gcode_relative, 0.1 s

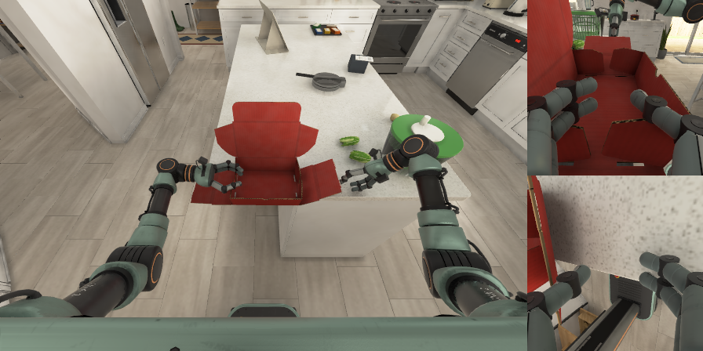R 545 -315 48, 10 53 -84, 4 -85 -52, 50, tips 0 -34 145, 12 33 147, -12 33 147. L 543 87 87, -2 -99 -13, -100 3 -3, 33, tips 0 24 143, 12 -26 144, -12 -26 145. Base. Head 0 52. Camera 129 -1 631, 62 0 -79, 0 -100 0

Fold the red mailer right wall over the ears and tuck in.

T1 G91 G1 X0.0 Y0.0 Z0.0 A0.0 B0.0 C0.0 S50.2
T2 G91 G1 X1.1 Y0.3 Z-0.2 A0.0 B0.0 C0.0 S51.0
T2 M100 (thumb) 0.0 6.3 1.4
T2 M100 (index) 0.0 -5.0 0.3
T2 M100 (middle) 0.0 -5.4 0.3
